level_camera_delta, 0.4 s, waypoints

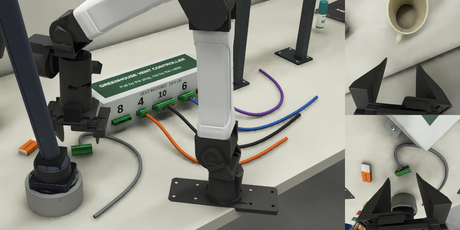R -162 640 943, -3 100 -6, 100 3 -1, 66. L -392 552 1127, 4 100 0, -100 4 6, 75. Camera 681, 2 53 85, 100 -3 0

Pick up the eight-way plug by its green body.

R504523502507491499500
